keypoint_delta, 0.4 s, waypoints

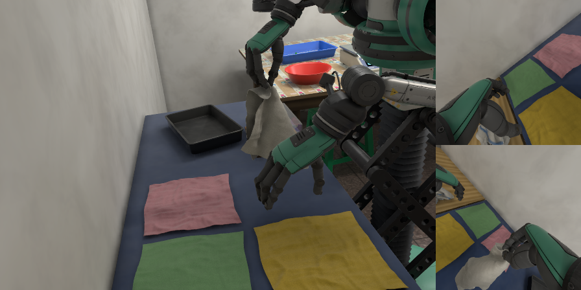R 87 262 836, 0 100 -1, -92 0 -39, 0, tips 16 42 123, 22 56 126, 4 53 125, -13 49 122, -27 51 109. L 92 385 558, -1 100 4, 100 0 7, 78, tips 16 -2 124, 21 -93 125, 4 -96 125, -13 -96 122, -28 -98 106. Base. Camera 608, -5 44 90, 99 11 0

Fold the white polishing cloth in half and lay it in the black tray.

R503499510498500504501500498t500506498i499494498m500498499r500500500l500500500 L505503507486496531508496532t500495500i500505500m500505500r500506500l500507503 B500500500
